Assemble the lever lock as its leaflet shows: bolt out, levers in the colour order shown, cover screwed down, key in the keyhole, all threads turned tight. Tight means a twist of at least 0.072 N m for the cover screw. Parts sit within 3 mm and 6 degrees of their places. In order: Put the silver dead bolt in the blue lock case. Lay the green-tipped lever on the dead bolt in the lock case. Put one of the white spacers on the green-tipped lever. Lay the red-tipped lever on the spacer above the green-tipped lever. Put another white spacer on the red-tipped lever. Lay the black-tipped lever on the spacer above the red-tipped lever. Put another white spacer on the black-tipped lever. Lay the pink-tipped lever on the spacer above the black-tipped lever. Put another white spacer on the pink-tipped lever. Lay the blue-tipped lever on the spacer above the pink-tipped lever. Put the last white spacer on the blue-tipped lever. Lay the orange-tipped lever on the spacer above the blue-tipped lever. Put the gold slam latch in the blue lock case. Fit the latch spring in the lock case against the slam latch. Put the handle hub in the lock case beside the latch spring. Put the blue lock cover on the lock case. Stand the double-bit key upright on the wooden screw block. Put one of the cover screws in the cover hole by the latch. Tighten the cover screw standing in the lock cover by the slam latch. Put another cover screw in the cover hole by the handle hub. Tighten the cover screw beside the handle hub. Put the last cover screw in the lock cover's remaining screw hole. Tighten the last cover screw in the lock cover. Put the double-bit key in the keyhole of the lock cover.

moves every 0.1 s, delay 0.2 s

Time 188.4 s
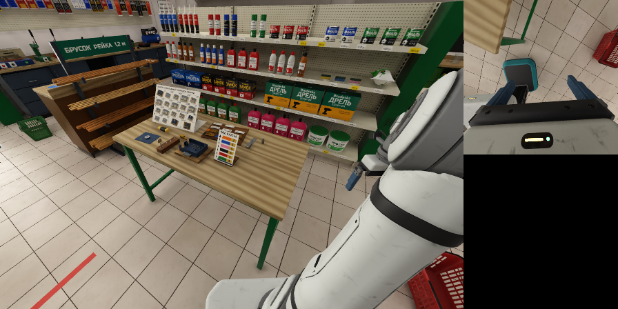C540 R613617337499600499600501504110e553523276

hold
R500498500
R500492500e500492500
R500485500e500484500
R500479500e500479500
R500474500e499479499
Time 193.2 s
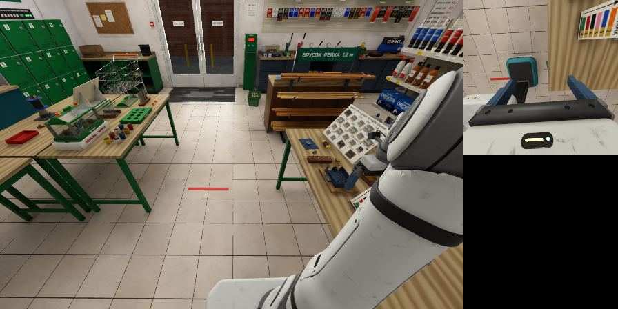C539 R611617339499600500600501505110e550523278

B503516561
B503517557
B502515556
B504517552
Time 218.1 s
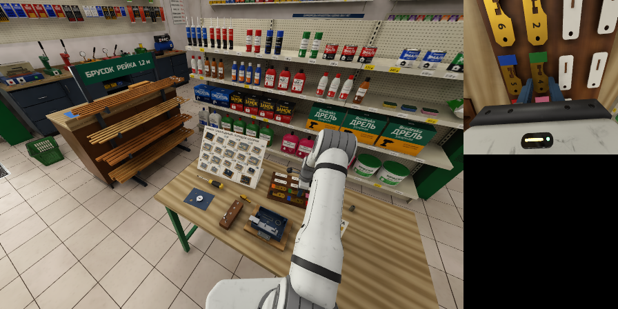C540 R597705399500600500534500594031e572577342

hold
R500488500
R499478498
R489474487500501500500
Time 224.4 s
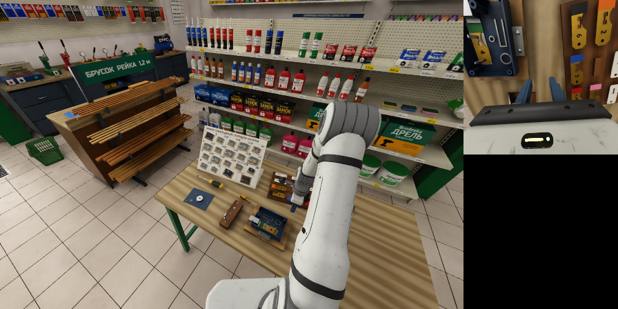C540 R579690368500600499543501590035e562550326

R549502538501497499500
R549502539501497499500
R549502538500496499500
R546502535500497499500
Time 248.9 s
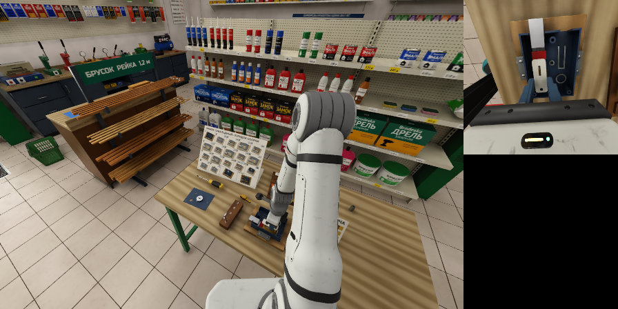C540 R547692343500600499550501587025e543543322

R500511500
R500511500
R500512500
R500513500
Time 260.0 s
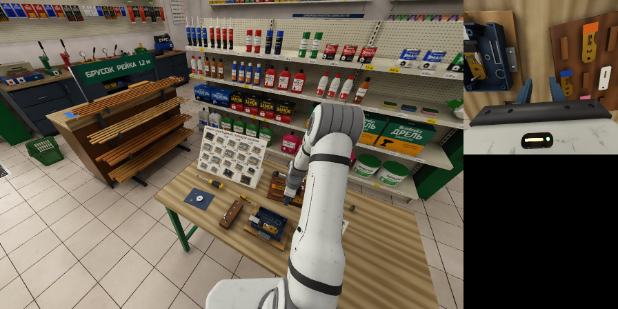C540 R572690378499600499543501590035e558554330

R536502551501496500500
R537502551501496499500
R536502550500497499500
R534502547500497499500
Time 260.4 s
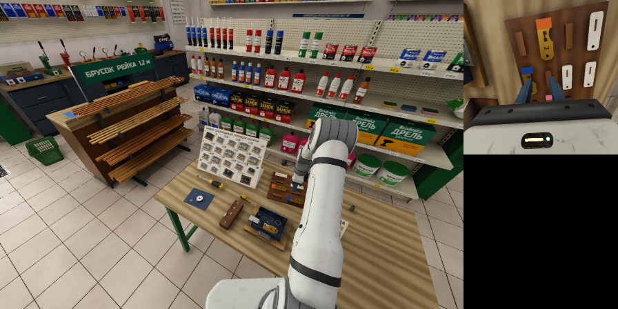C540 R588691400499600500538501592035e565567339

R531503542
R521506530501499500500
R512510518
R505510509
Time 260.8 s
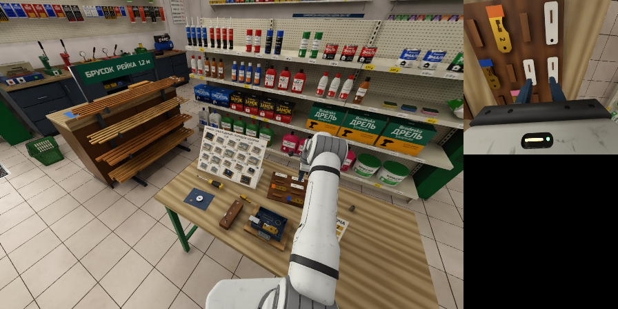C540 R603692420500600499534501594035e571587347

R502509503
R500506500
R500504500
hold
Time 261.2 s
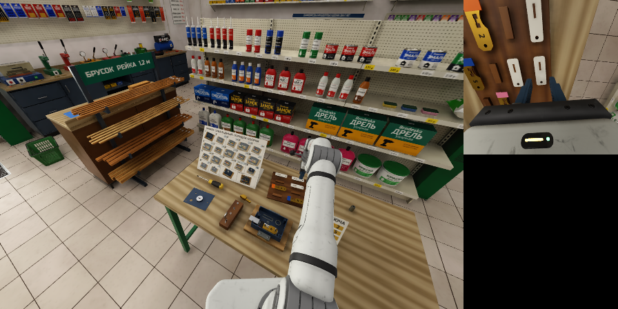C540 R606697425499600499534501594035e573596349

hold
hold
hold
hold
R500508499
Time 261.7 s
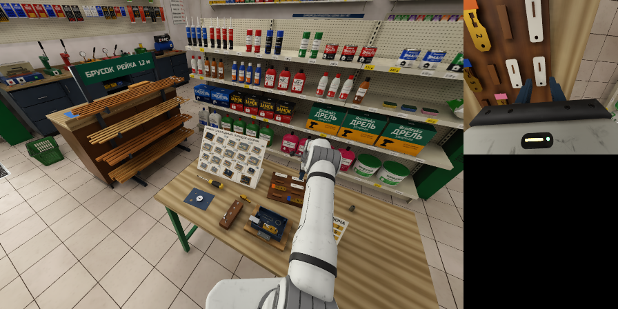C540 R606698426500600500534500594035e573597349

R500516499
R501517499
R501512500
R500506500
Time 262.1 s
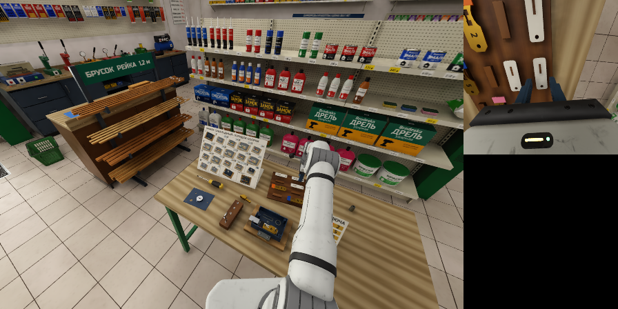C540 R606702425500600500534501594035e574599350

R500502500
R500500500
R500500500500500500496
hold
hold
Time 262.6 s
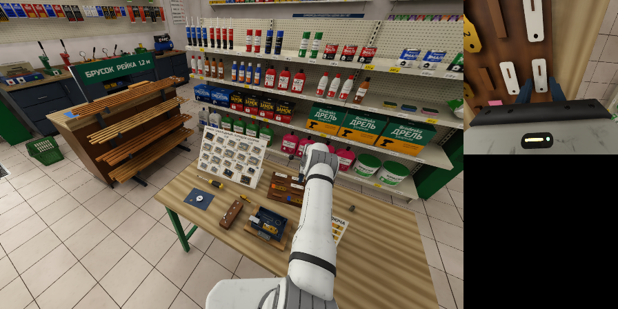C540 R606705425500600500534500594035e574602350

R500500499501500500496
R500500499501500500496
R500499500500500500496
R500499500500500500496
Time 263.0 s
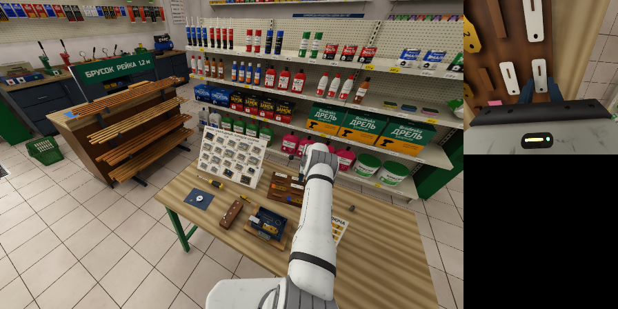C540 R606705425500600500534500594029e574601350

R500500500500500500496
hold
R500500500500500500496
hold
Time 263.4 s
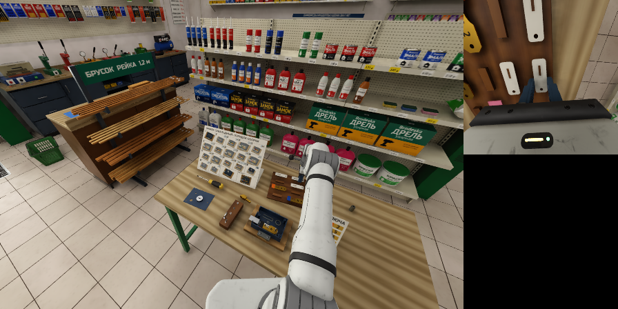C540 R606705425500600500534500594025e574601350

hold
R500487499
R498475496
R487473482500501500500
R474481464499502500500
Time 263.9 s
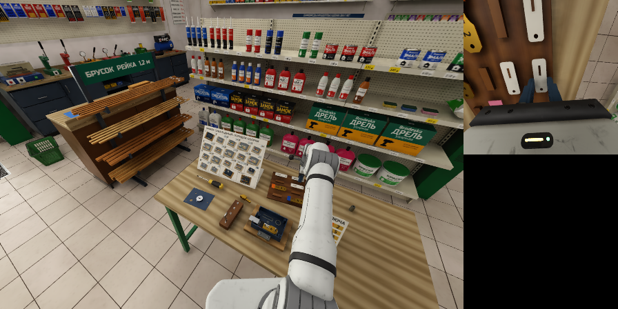C540 R606703425500600500534500594025e574600350

R465486452499503500500
R461490447499503500500
R460492445499503500500
R460492445499503501500
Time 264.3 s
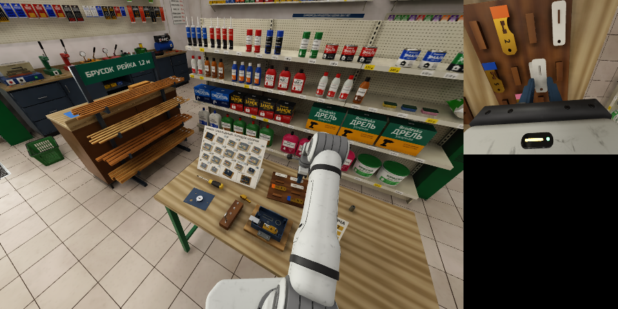C540 R597694412500600500536500593025e569578344

R459492445499503501500
R460492445499504501500
R460492446499504501500
R460492446500503500500
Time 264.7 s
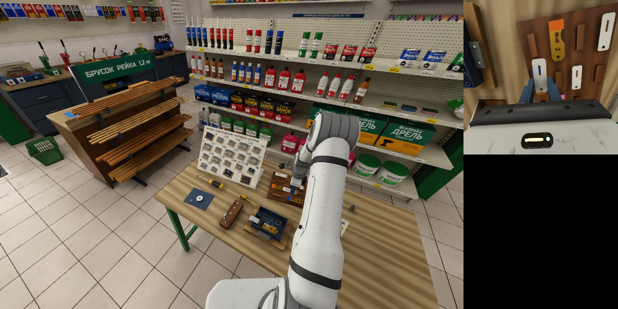C540 R580691389500600500541500591025e561559334

R460493445500503500500
R460492446499504501500
R462493449499504501500
R466494454499503501500
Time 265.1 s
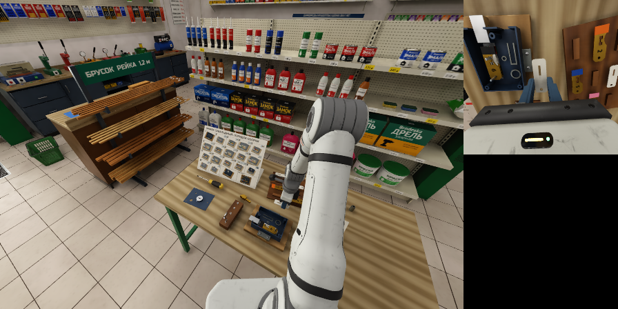C540 R563687365500600501546499589025e552545324

R475500466
R485506479
R493513491
R497515498
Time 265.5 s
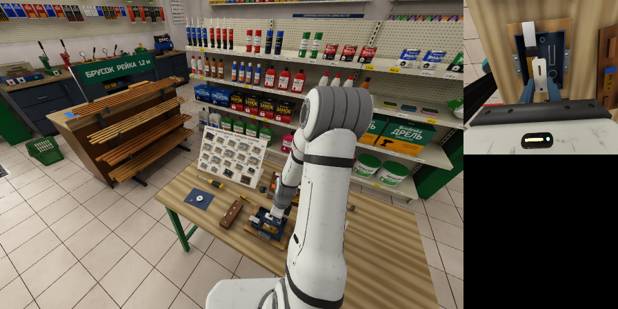C540 R549685346500600500549500587025e544538316

R499512500
R500508500
R501504500
R501503500
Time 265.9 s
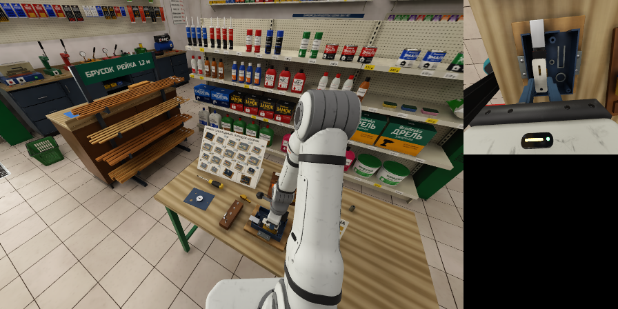C540 R547691343499600499549501587025e544542320

hold
hold
hold
hold
